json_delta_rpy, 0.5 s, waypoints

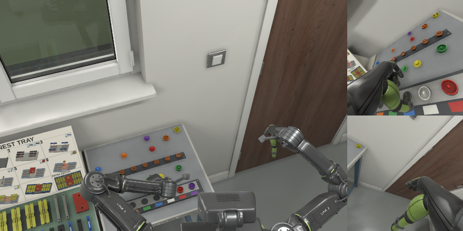R 452 -280 1038, 0 0 -100, 100 0 0, 96, tips 15 -12 123, 21 106 124, 4 106 125, -13 107 122, -28 104 102. L 380 208 835, 2 1 -100, -87 -49 -2, 26, tips 16 -19 106, 16 -76 108, 7 -44 74, -10 -40 66, -22 -39 59. Base. Camera -444 207 2406, 62 -5 -78, -8 -100 0

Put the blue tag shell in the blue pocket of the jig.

{"right": {"position": {"x": -0.3, "y": 0.8, "z": 0.3}}, "left": {"position": {"x": 17.3, "y": 63.9, "z": -0.4}, "rotation": {"roll": -0.1, "pitch": 0.0, "yaw": -34.3}, "thumb": {"thumb_x": 0.0, "thumb_y": 0.0, "thumb_z": -0.1}, "index": {"index_x": 0.0, "index_y": 0.1, "index_z": 0.0}, "middle": {"middle_x": 0.0, "middle_y": 0.0, "middle_z": 0.1}, "ring": {"ring_x": 0.0, "ring_y": -0.1, "ring_z": -0.4}, "little": {"little_x": 0.6, "little_y": -0.1, "little_z": 0.4}}}
